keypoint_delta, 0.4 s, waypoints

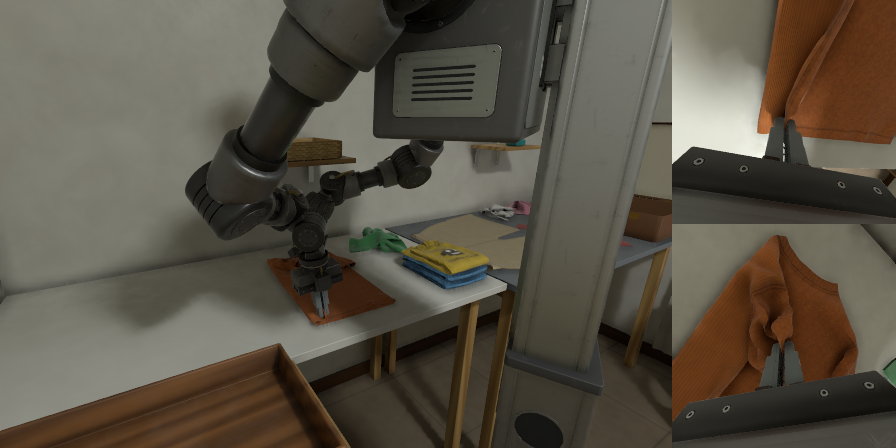R -89 436 1028, -19 93 33, 25 -28 93, 4. L -32 449 750, 12 99 6, 88 -14 45, 4. Base. Camera 1234, 0 29 96, 100 0 0

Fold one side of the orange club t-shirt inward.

R497506505501505486506499508 L502501501510499506489503495 B500500500
